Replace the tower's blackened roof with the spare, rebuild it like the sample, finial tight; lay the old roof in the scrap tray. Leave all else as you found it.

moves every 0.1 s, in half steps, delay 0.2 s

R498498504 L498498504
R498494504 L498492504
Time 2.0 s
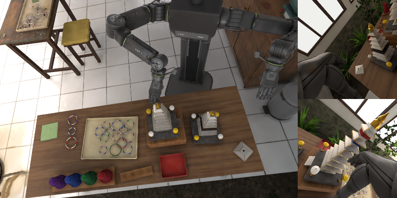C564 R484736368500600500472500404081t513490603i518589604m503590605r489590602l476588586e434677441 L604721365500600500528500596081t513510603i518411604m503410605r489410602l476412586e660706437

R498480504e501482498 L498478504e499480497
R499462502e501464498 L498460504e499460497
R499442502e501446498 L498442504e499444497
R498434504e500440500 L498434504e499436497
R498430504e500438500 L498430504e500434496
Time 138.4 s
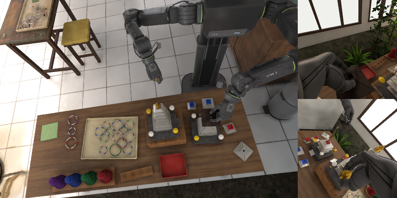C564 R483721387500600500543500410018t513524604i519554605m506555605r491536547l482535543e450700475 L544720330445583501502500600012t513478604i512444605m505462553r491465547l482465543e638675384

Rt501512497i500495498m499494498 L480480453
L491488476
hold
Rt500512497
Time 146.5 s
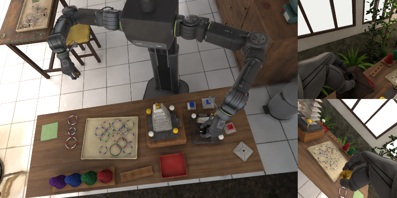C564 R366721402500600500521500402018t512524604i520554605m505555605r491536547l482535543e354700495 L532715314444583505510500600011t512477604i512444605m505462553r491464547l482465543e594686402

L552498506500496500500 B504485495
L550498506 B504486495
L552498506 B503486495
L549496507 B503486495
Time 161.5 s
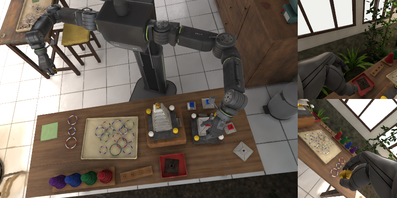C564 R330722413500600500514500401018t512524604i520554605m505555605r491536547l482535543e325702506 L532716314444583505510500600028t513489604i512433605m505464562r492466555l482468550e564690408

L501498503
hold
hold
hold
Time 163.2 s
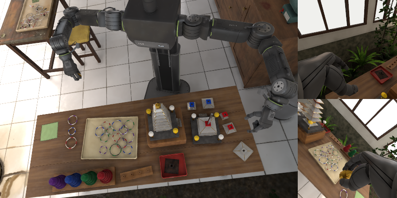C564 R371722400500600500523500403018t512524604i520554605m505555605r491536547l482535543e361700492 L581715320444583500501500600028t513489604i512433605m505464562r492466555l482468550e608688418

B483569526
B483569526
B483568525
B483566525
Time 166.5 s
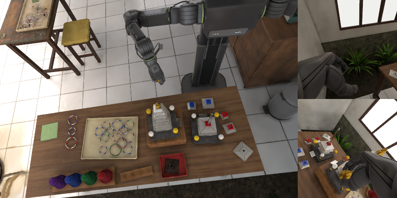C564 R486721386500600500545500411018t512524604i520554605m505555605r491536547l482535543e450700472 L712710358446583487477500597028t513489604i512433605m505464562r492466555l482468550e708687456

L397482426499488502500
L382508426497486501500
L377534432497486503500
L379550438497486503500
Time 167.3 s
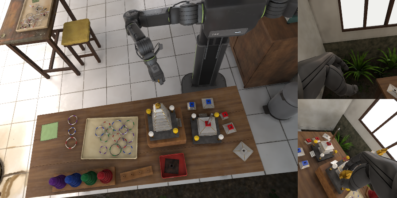C564 R486721386500600500545500411018t512524604i520554605m505555605r491536547l482535543e450700472 L684708338446582479464501593028t513489604i512433605m505464562r492466555l482468550e706686443

L393594464497486503500
L394598467497484503500
L397602470498484504500
L401606472497484505500
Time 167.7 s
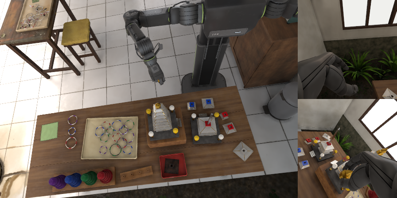C564 R486721386500600500545500411018t513524604i520554605m505555605r491536547l482535543e450700472 L666722330447581474457501590028t513489604i512433605m505464562r492466555l482468550e703687435

L404608474497486505500
L405610476497486503500e456550429
L409612478497486503500e448558427
L412614481497484503500
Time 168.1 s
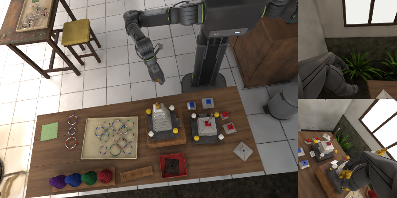C564 R486721386500600500545500411018t513524604i520554605m505555605r491536547l482535543e451700472 L650739325448580469450500586028t513489604i512433605m505464562r492466555l482468550e698692424

L414618482498484504500
L415618483498484504500
Rt500512497i499494498 L418622482498484504500e421582446
L420622483497484501500
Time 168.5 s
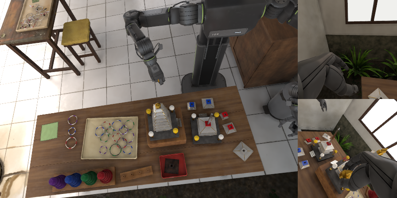C564 R486721386500600500545500411018t513524604i520554605m505555605r491536547l482535543e451700473 L635757322449578464443501582028t513489604i512433605m505464562r492466555l482468550e689702414

L421624481497484501500
L423622480497486501500
L430618479499488502500
L438606478499490502500e394568477
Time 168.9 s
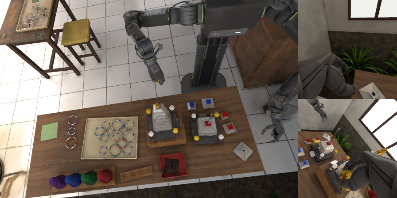C564 R486721386500600500545500411018t512524604i520554605m505555605r491536547l482535543e451700473 L622777318451577460436500577028t513489604i512433605m505464562r492466555l482468550e676716406

L454584481e409548482
L468558483
L485530489
hold
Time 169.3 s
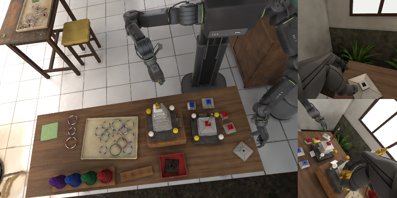C564 R485721386500600500545500411018t512524604i520554605m505555605r491536547l482535543e451700473 L610795315453577457432500574028t513489604i512433605m505464562r492466555l482468550e660728402

hold
hold
hold
hold
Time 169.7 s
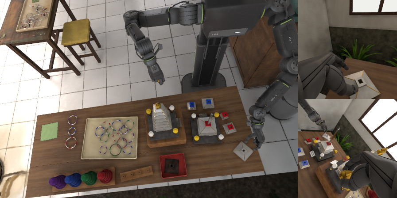C564 R485721386500600500545500411018t512524604i520554605m505555605r491536547l482535543e451700473 L608799313453577456432500573028t513489604i512433605m505464562r492466555l482468550e655730401

hold
hold
L504498502
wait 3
L488522492t500497500i500503500
L473544481
L464558473498498499500t501492499i501508499m500500499r500500499l500499499
L464554473t500496500i500504500m500500501r500500501l500499500
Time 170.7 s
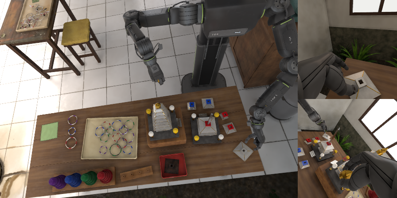C564 R485721386500600500545500411018t512524604i520554605m505555605r491536547l482535543e451700473 L608799313453577456432500573028t513489604i512433605m505464562r492466555l482468550e654730401

L475538482t500492500i500508500r500500501
L486520491t500492500i500504500l500500501
Lt500497500i500505500
Lt500501500i500501500
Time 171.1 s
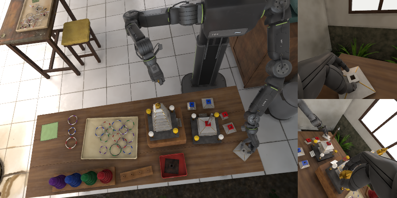C564 R485722386500600500545500411018t512524604i520554605m505555605r491536547l482535543e451700473 L603807309453577456431500573019t513483604i513439605m505464562r492466555l482467550e638735401

Lt500497499i501507499m500500499r500500499l500500499
Lt500490498i501511497m500500497r500500497l500500498
Ll501500498
Lt500489497i501511497m500500497l501500498
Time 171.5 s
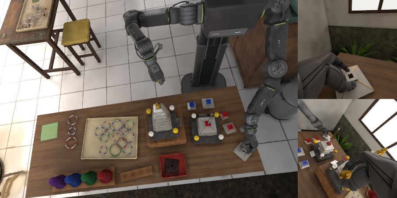C564 R486721386500600500545500411018t512524604i520554605m505555605r491536547l482535543e451700473 L602809308454577455431501573014t513480604i513443605m506464563r492466556l482467550e635735401

Lt500488497m500500497r500500498l501500498
Lt500486496i502513496r500500498
Lm500500497r500500498l500500498
hold
L501486503t500487497m500500497r500500498l500500498
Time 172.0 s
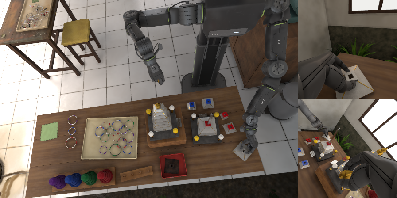C564 R485721386500600500545500411018t512524604i520554605m505555605r491536547l482535543e451700473 L602809308454577455431501573012t513478604i513445605m506464557r492466552l483467547e635735401

L500460504
L496424509499504502500e579464486
L492392518499510502500t502491498i501509498m500499498r500499498l500499498
L485370528499518502500t502493498i501508498m500499499l500499499
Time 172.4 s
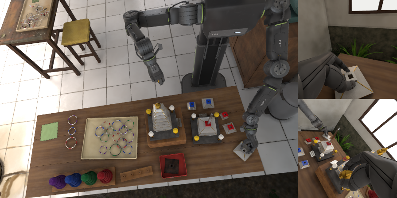C564 R485722386500600500545500411018t512524604i520554605m505555605r491536547l482535543e450700473 L602806308454577455431501572011t512478604i513445605m506464554r492466550l482467545e637735401

L480362539502524501500t502491498i501509498m500499499l500499499
L474358543502528501500t502490498i502511497r500499499e587426492
L468360547500530500500t502488497i502512497l500499499e574422492
L463362547500530500500t502487497i502513496e561422493
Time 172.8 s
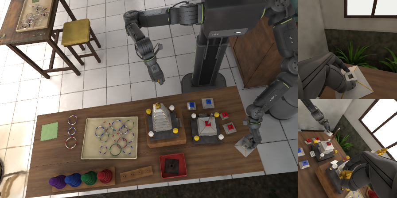C564 R486721386500600500545500411018t512524604i520554605m505555605r491536547l482535543e451700473 L600790311451576458436501577012t513478604i513444605m506463553r492465548l482466543e653727399

L460366550500530500500r499499499e551426495
L457368551502530501500e542428495
L454368552500530500500e532426493
L450368552499530502500e525430494
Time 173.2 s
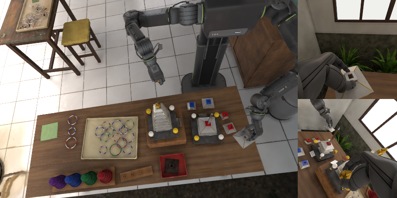C564 R485722386500600500545500411018t512524604i520554605m505555605r491536547l482535543e451700473 L593765320444577468450501587012t513478604i513445605m506462553r491464547l482465543e664715397

L445370552499530502500e515430491
L441374552502530501500e505432489
L435376551502530501500e497434488
L427382552500530500500e483436484
